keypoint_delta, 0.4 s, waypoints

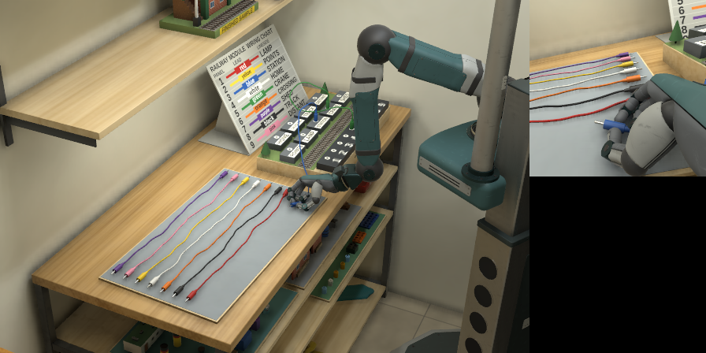R 84 1274 1927, -61 64 -46, -60 0 80, 1, tips 18 34 106, 18 57 108, 7 43 69. Base. Camera 2102, 0 52 85, 100 0 0

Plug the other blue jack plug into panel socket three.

R501465503499502504504501497t500503499i500496499m500500497 B500500500
